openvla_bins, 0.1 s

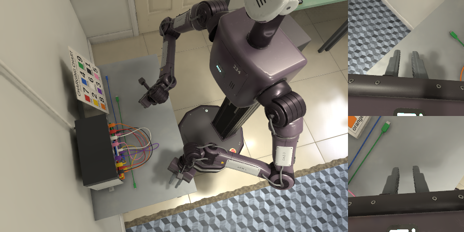R -155 -91 1252, -44 2 90, 60 -74 31, 25. L 1 303 1101, -35 75 56, -84 -51 16, 21. Base. Camera 1255, 4 -37 -93

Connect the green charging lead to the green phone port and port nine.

112 125 138 125 135 139 58 128 128 128 128 128 128 49 128 128 128
